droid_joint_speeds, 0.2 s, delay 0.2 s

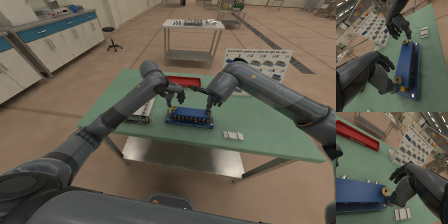R joints 56 58 -45 113 -137 99 -100, 546 -145 133, 3 -1 -100, 89 -45 3, 53, tips 17 13 124, 27 81 125, 6 82 125, -16 84 121. L joints 37 33 -30 117 52 -84 7, 549 35 132, 0 -1 -100, -61 79 -1, 46, tips 17 -15 124, 26 -76 124, 6 -80 124, -16 -84 121. Torso joints 641. Base. Camera 128 11 542, 65 9 -75, 14 -99 0

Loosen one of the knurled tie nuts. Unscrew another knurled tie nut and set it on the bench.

[-0.18, 0.12, -0.06, 0.07, -0.08, -0.20, 0.04, 0.43, -0.003, 0.012, 0.000, 0.000, -0.011, 0.000, 0.000, -0.011, 0.000, 0.001, -0.013, 0.000, -0.13, -0.02, -0.11, -0.10, -0.14, 0.20, -0.08, 0.42, 0.000, 0.000, 0.000, 0.001, 0.005, -0.001, 0.000, 0.000, 0.000, 0.001, 0.013, 0.000, 0.000, 0.000, 0.000, 0.00]
